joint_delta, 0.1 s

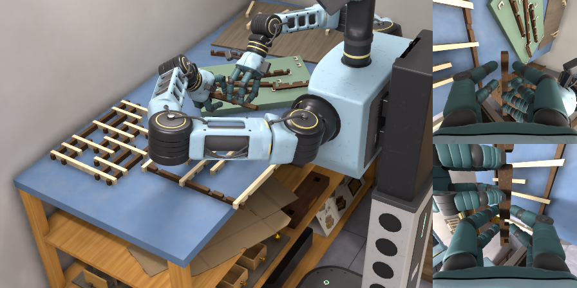R joints 74 51 -71 124 -78 58 -23, 386 -4 970, 0 71 -70, 0 -70 -71, 12, tips 19 -14 131, 19 14 131, -19 13 131, -19 -15 131. L joints 102 47 -100 108 -54 50 -41, 448 11 973, -2 -70 -71, 1 -71 70, 22, tips 19 19 131, 19 -19 131, -19 -19 131, -19 19 131. Torso joints 624. Base. Camera -421 1205 1911, 48 -64 -60, -83 -56 -6

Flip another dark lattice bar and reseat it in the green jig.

R500500500500500500500488t500512495i500481492m500481491r500521490 L495491495500493489506501t500501500i500500500m500500500r500500500 B500500500
